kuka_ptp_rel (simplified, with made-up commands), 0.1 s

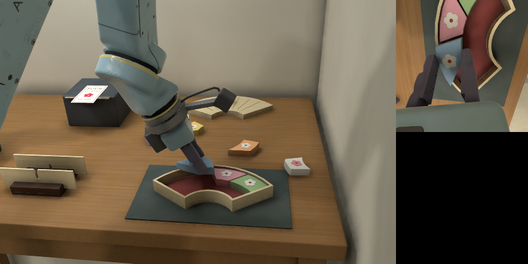R joints 42 33 34 131 -96 47 -56, 446 -180 54, 11 -43 -89, -97 -25 0, 31. Torso joints 515. Camera -90 -276 403, 87 15 -47, 15 -99 -5

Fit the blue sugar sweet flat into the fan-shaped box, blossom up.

PTP_REL {A1 -0.07, A2 0.18, A3 -0.14, A4 0.07, A5 -0.39, A6 -0.05, A7 0.40}
GRIP(28.2)
